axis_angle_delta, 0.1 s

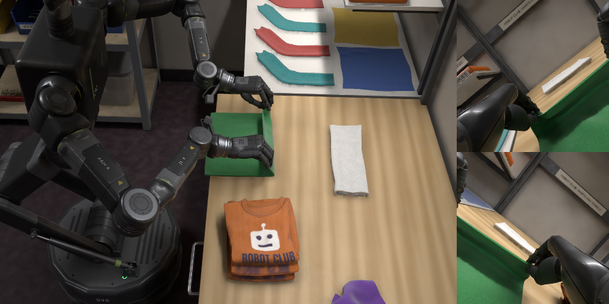R 582 -122 862, 59 6 -81, 80 8 59, 0, tips 17 40 124, 22 52 126, 3 45 123, -13 47 122, -28 49 110. L 581 102 864, 59 -6 -81, -80 10 -59, 0, tips 13 -40 125, 21 -52 126, 2 -53 127, -13 -47 122, -28 -49 109. Base. Camera 511 -1157 2009, -3 68 -74, 100 4 0

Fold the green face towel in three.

right position: -2.1 0.1 -0.3; rotation: -0.03 1.00 0.00 2.6; thumb: 0.5 4.2 -2.7; index: -0.5 -2.9 -1.6; middle: 0.2 -0.7 -0.5; little: 0.0 0.0 0.0
left position: -2.0 0.0 -0.3; rotation: -0.03 1.00 0.00 2.6; thumb: 1.0 -4.5 -2.9; index: -0.3 2.8 -1.5; middle: 0.3 1.6 -0.9; ring: 0.0 -0.1 0.0; little: 0.0 0.0 0.0
base: 0.0 0.0 0.0
